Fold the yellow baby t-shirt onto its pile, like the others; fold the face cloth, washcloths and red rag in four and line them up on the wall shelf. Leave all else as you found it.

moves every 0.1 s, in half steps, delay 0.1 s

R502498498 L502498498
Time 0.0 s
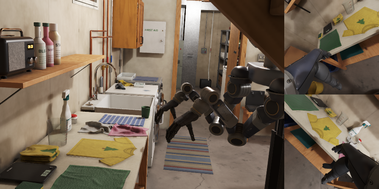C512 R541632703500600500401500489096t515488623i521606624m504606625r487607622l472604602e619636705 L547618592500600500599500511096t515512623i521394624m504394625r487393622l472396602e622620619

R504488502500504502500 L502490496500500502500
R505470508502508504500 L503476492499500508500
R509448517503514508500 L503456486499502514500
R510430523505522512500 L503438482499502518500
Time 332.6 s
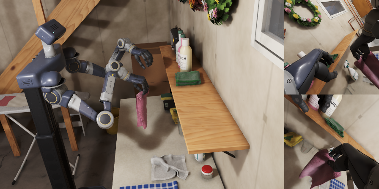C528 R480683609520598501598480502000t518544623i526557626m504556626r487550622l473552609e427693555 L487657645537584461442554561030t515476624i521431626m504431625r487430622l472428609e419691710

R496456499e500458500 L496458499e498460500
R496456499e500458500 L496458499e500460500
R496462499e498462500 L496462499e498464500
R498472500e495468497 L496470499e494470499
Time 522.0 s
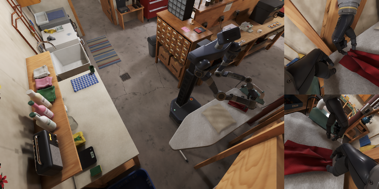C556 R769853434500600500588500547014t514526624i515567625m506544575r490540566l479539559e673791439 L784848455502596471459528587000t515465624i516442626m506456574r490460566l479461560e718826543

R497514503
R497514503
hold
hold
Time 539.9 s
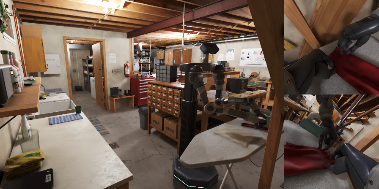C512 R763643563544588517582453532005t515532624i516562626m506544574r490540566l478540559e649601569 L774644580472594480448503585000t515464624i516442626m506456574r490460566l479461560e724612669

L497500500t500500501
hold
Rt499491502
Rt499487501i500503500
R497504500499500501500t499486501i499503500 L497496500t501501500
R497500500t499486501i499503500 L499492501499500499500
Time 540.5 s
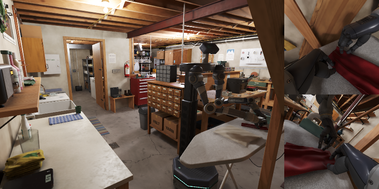C512 R764643563544588517582453532007t515532624i516563625m506544574r490540566l478540559e649601568 L774644580472594480448503585000t514464625i516442626m506456574r490460566l479461560e724612669

R497494500499500504500t499486501 L500484500496498496500
R494490500497500506500i500501500 L500478503497498494500
R496486502497500506500t499491501 L502478504497500494500
R499486504497500506500t500496501 L503482506495500493500
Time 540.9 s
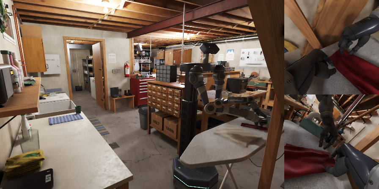C512 R763641563541590516584456532019t514520625i515565625m507544574r490540566l478540559e649601568 L775641580475594478447506585001t515465625i516442626m506456574r490460566l479461560e723612669

R503490508496498507500t501505500 L509486508495500490500
R509494511496498507500t501510499 L512490511497500489500
R509496511498498509500t501509499 L513494512498500490500
R508496512496498510500t501506499 L513494512498500490500
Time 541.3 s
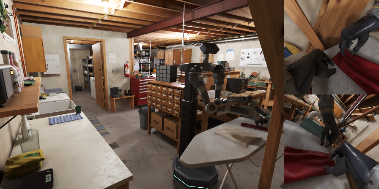C512 R765640564536592514586462534015t515524625i515565626m507544574r490540566l478540559e650599566 L777639582481595475448512585001t515465625i516442626m506456574r490460566l479461560e720612669

R508496512496496510500 L515492511497500489500
R508496512495496509500 L515492511497500489500
R507496510495498509500 L513492512498500490500
R507498510496498510500 L513492512498502490500
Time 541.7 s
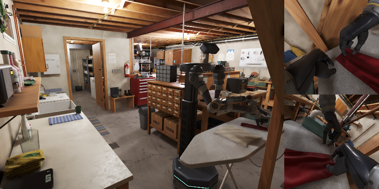C512 R767639566528595512588469537011t515528624i515565626m507544574r490540566l478540559e655596564 L781637584489596473449518584001t515465625i516442626m506456574r490460566l479461560e718612669

R509496511496498510500 L513492512497502489500
R508498512496496510500 L513494512498500490500
R509500514495496512500 L510496509500500492500
R512502514492496514500 L505498507500500492500
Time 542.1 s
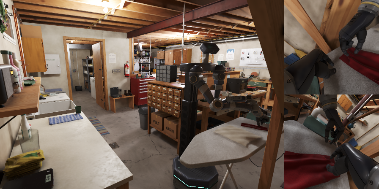C512 R768639568521597510589476540011t515528624i515565626m507544574r490540566l478540559e659592563 L785636586495596472451522584001t515465625i516442626m506456574r490460566l479461560e717613669

R513504515492494514500 L503498506498500493500
R513504515492494514500 L505496507500498494500
R513504515492496514500 L506496508500498494500
R513502515493496513500 L505498507500500494500
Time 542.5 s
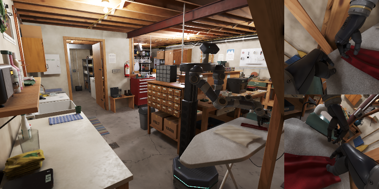C512 R772640571509600504589490544011t515528624i515565626m507544574r490540566l478540559e668587563 L787636588501596471452525584001t515465625i516442626m506456574r490460566l479461560e715613668

R510500512493496510500 L502498504500500494500
R506500508496496507500 L500498503
R499500504497498503500
hold
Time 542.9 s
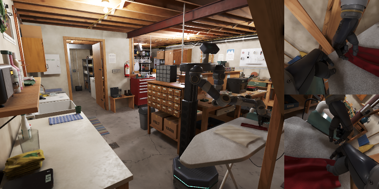C512 R774641573502600501588498547011t515528624i515565626m507544574r490540566l478540559e675581565 L788636588503596471453527584001t515465625i516442626m506456574r490460566l479461560e714613668

hold
R497498500
R497498500
R490498496
R481498494
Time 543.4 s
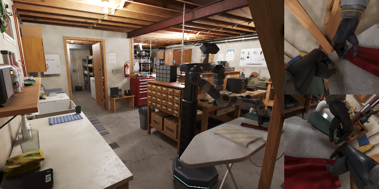C512 R774641573501600500588499547011t515528624i515565626m507544574r490540566l478540559e675581565 L788636588503596471453527584001t515465625i516442626m506456574r490460566l479461560e714613668

R483504495
R493508499
R497510500
R499510501
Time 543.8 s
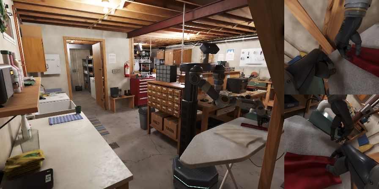C512 R772642572502600500588498547011t515528624i515565626m507544574r490540566l478540559e673583564 L788636588503596471453527584001t515465625i516442626m506456574r490460566l479461560e714613668

hold
hold
hold
Rt500501500i500498500
Rt501506499i501493498m500500499r500500499l501500499
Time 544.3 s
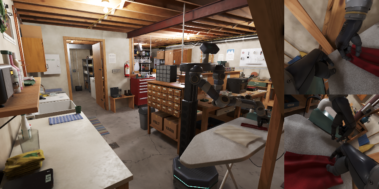C512 R772644572502600500588498547011t515528624i515565626m507544574r490540566l478540559e673583565 L788636588503596471453527584001t515465625i516442626m506456574r490460566l479461560e714613668

Rt500501500i500498500m500499500r499500500l501500500
Rt500506499i501494499m500500499r500500499l501500499
Rt499499500i499502500m500500501r500500501l500500501
Rt500504499i500496499m500500499r500500499l500499500
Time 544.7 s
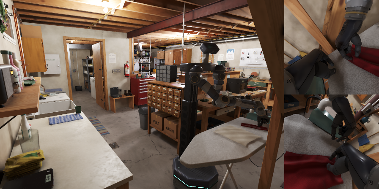C512 R772644572502600500588498547004t515532624i516560625m507544574r490540566l479540559e673583565 L788636588503596471453527584001t515465625i516442626m506456574r490460566l479461560e714613668

Rt500500501i500502501m500500501r500500501l500500501
Rt500502500i500498500m499500500r500500499
Rt500507498i501493498m500500497r500501498l500500498
Rt500499500i500501500m500500501r500500501l500500501
Rt500502501i500499501m500500501r500500501l500500501
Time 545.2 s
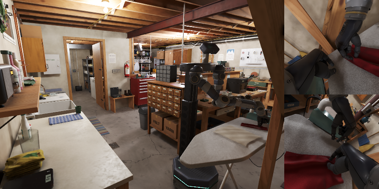C512 R772644572502600500588498547000t515537623i516556624m506544572r490541565l479539558e673583565 L788636588503596471453527584001t515465625i516442626m506456574r490460566l479461560e714613668

hold
Rt500503501i500497501
Rt500505500i501496500
Rt500505500i501495500
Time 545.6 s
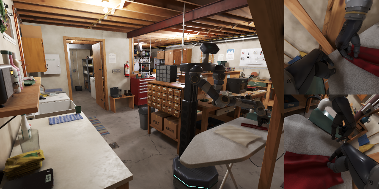C512 R772644572502600500588498547000t515536624i516557626m506544574r490540566l478539560e673583565 L788636588503596471453527584001t515465625i516442626m506456574r490460566l479461560e714613668

Rt500505500i501494500
Rt500506500
Rt500507499i501493498
Rt500506499i500495499
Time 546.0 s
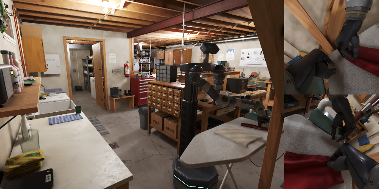C512 R772644572502600500588498547000t515539626i517554626m506544574r490540566l478539560e673583565 L788636588503596471453527584001t515465625i516442626m506456574r490460566l479461560e714613668

Rt500510496i501490496m500500499r500500499l500500499
Rt501516494i502484494m500500497r500500497l501500497
Rt502518493i504481493
Rm500500497r500500497l501501497
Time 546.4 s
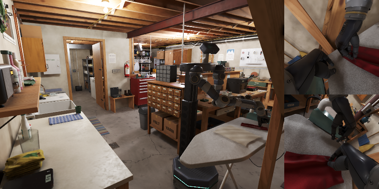C512 R772644572502600500588498547000t515540625i516554626m506544572r490540564l479539558e673583565 L788636588503596471453527584001t515465625i516442626m506456574r490460566l479461560e714613668

Rm500500497r500500497l501500498
Rm500500497r500500497l500500498
Rm500500497r500500497l500500498
Rm500500497r500500497l500500498
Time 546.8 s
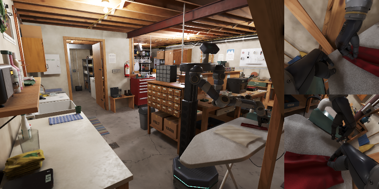C512 R772644572502600500588498547000t515539626i516552626m506544569r490540561l479540555e673583565 L788636588503596471453527584001t515465625i516442626m506456574r490460566l479461560e714613668

Rm500500497l500501498
Rm500500497r500501498l500501498
Rm500500497r500501498l500501498
Rm500501498
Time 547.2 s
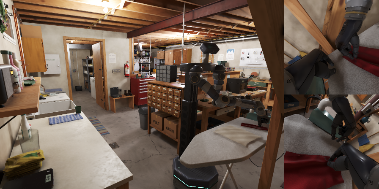C512 R772644572502600500588498547000t515539626i516552626m506544565r490540558l479541553e673583565 L788636588503596471453527584001t515465625i516442626m506456574r490460566l479461560e714613668

Rm500501498r499501499l500501499
hold
R496496499r499501499
R494492497503500497500r500502499
R493486496504500496500
R491480495505500491500
